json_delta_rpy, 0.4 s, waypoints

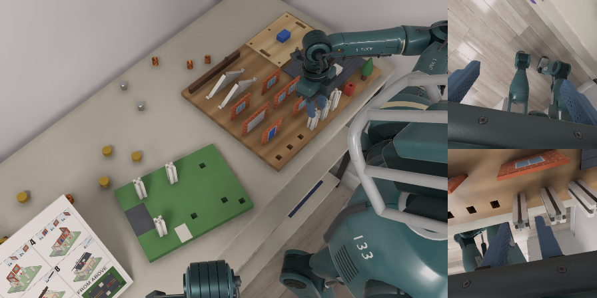R 188 -439 104, -17 12 -98, -56 -83 0, 34. L 349 187 261, 0 0 -100, 0 -100 0, 110. Base. Camera 295 368 1114, 10 -53 -84, -98 -18 0

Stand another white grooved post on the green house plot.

{"right": {"position": {"x": -0.4, "y": 0.3, "z": -31.2}, "rotation": {"roll": -0.1, "pitch": 0.1, "yaw": 0.0}}, "left": {"position": {"x": 0.6, "y": -0.2, "z": 0.2}}, "base": {"forward": 0.1, "left": 0.0, "turn_left": 0.0}}
